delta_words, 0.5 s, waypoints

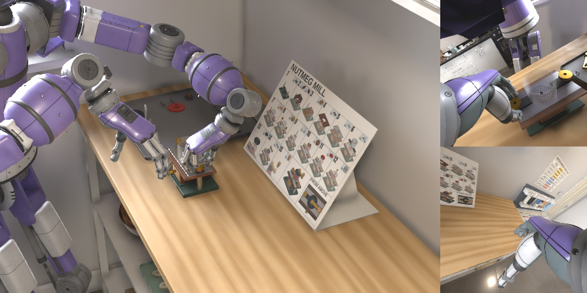R -170 805 1207, 0 100 0, 93 0 -36, 96, tips 15 -12 123, 21 106 124, 4 106 125, -13 107 122. L -57 1030 1532, -6 99 15, 93 1 36, 31, tips 16 -23 124, 23 -70 125, 6 -70 125, -10 -40 64. Base. Camera 1120, 0 54 84, 100 0 0

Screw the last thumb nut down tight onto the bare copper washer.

R right 0 tipaway 0 L left 1 away 2 ccw 15 close 4t499497500i500503500m500503500r500500502 B500500500
